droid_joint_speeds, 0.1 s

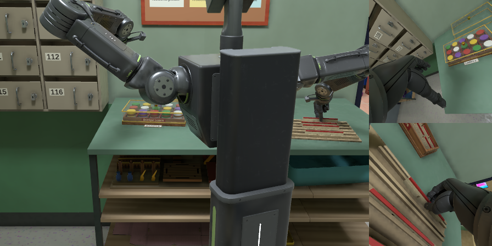R joints 53 109 -84 109 49 -36 49, 343 -604 31, -9 -20 -97, 92 -40 -1, 0, tips 13 34 104, 20 48 105, 5 46 105, -9 34 54, -18 33 49. L joints -15 129 31 124 95 -55 59, 462 235 278, 0 0 -100, -100 0 0, 81, tips 13 10 103, 18 -89 104, 3 -90 105, -11 -90 102, -24 -88 86. Torso joints 668. Base. Camera -937 518 581, 88 -34 -34, -36 -93 1

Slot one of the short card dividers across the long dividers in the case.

[0.00, 0.00, 0.00, 0.00, 0.00, 0.00, 0.00, 1.00, 0.000, 0.000, 0.000, 0.000, 0.000, 0.000, 0.004, -0.013, -0.008, 0.000, 0.000, 0.000, 0.007, 0.001, -0.013, 0.00, 0.00, 0.00, 0.00, 0.00, 0.00, 0.00, 0.00, 0.000, 0.000, 0.000, 0.000, 0.000, 0.000, 0.000, 0.000, 0.000, 0.000, 0.000, 0.000, 0.000, 0.000, 0.000, 0.000, 0.000, 0.000, 0.00]
